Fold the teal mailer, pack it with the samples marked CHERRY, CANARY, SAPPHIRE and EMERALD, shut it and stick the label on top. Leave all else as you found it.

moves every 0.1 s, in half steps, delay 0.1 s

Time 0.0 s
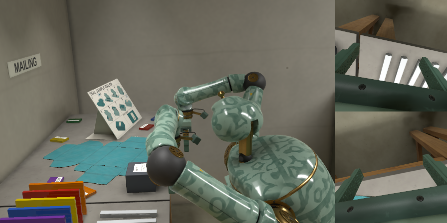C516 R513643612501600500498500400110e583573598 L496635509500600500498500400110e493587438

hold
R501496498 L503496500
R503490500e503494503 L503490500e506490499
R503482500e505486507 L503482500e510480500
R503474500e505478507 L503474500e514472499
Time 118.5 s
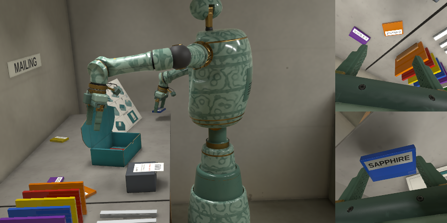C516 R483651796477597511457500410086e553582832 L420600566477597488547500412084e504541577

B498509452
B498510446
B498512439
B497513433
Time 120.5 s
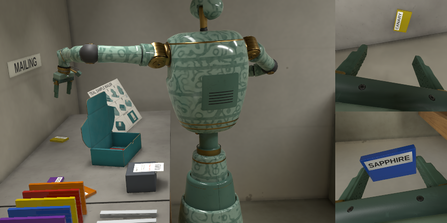C516 R577651798496597525401500484086e646582762 L353600719477597512454500411084e410541654

B499503487
hold
hold
hold
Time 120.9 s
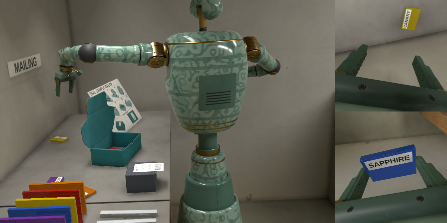C516 R580651797497597526401500487086e648582757 L353600724478597513451500413084e408541659

hold
hold
L483538486498496496500
L469578472498492493500
L468594463496492492500
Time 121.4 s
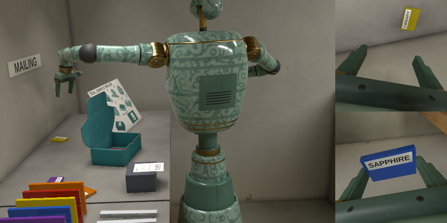C516 R580651797497597526401500487086e648582757 L352603723479597512452500412084e407542660

L475594458495492493500
L487592456495490493500
L499592457495492493500
L507594467498496496500
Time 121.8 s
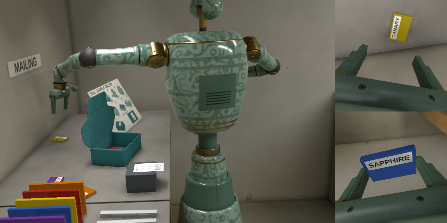C516 R580651797497597526401500487086e648582757 L346624715484598507458500409084e406548665

L509592476
L506556487
L502516494
L503500500
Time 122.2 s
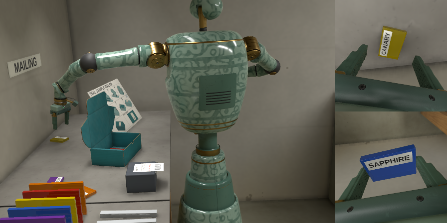C516 R580651797497597526401500487086e648582757 L347642709486599506460500408084e406553668

hold
hold
hold
L489530504
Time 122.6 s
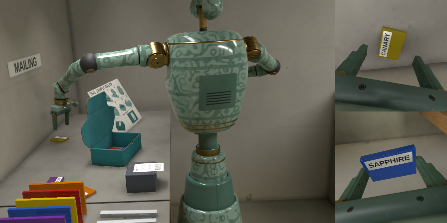C516 R580651797497597526401500487086e648582757 L348642709486599506460500408084e406553668

L480560509
L478568511500498500500
L480560509
L486552504
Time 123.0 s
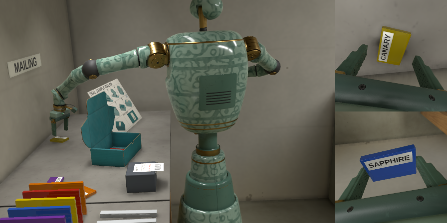C516 R580651797497597526401500487086e648582757 L344652711486599506460500408084e406563675

L493542502
L497524500
hold
hold
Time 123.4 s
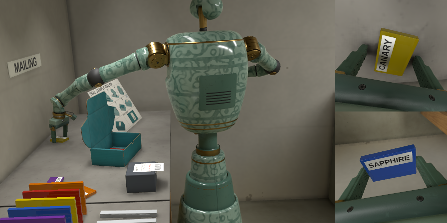C516 R580651797497597526401500487086e648582757 L342661712486599506461500408084e409574683

L498498499500500500466
hold
hold
hold
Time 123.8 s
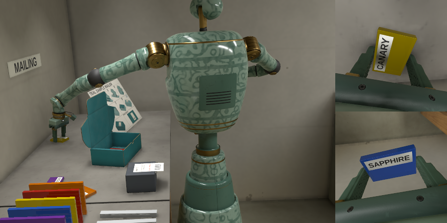C516 R580651797497597526401500487086e648582757 L342661712486599506461500408058e409574684

hold
hold
L501476498
L501448498
L503422500
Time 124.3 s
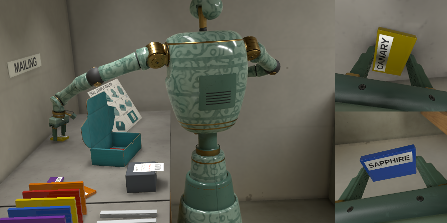C516 R580651797497597526401500487086e648582757 L342658712486599506461500408058e408572682

L509406502
L514400502500500500500
L517400501
L520402498
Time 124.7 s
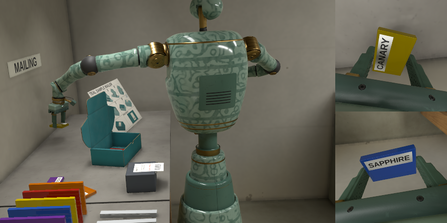C516 R580651797497597526401500487086e648582757 L345635712485599506461500408058e406553669

L524404494
L533406488e511448449
L544412485
L555420481
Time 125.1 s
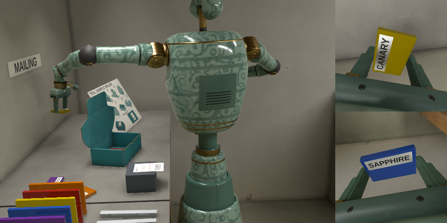C516 R580651797497597526401500487086e648582757 L351618711485599506461500408058e407543660

L559430482
L540456489
hold
hold
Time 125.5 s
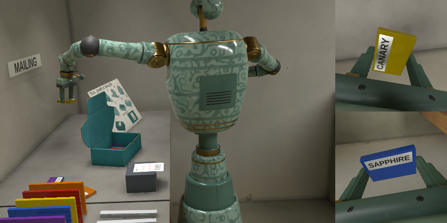C516 R580651797497597526401500487086e648582757 L360606707485599506461500408058e412533650

hold
hold
B497501507
B492502520
